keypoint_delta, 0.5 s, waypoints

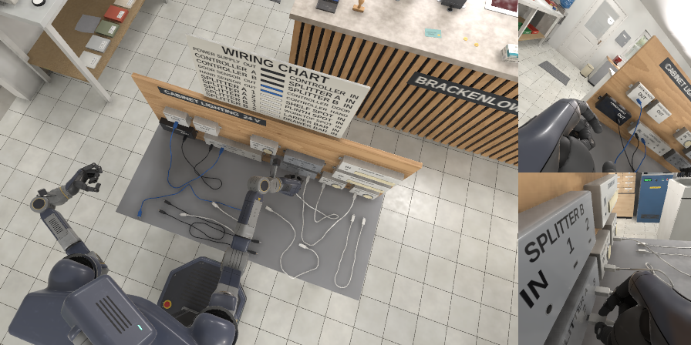R 163 1318 413, 26 79 56, 91 1 -42, 0, tips 13 38 123, 16 60 125, 7 45 63, -10 43 56, -22 41 51. L -626 1222 377, 99 14 1, 1 0 -100, 25, tips 16 -19 107, 17 -74 108, 6 -44 74, -10 -40 66, -21 -39 60. Base. Camera 1402, 0 95 31, 100 0 0

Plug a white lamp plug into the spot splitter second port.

R502500507495500500495500501t506525489i506472486m500500501r500499500l501499500 L500500501500501501500501501t500500500i500500500m500500500r500500499l500500499 B500500500
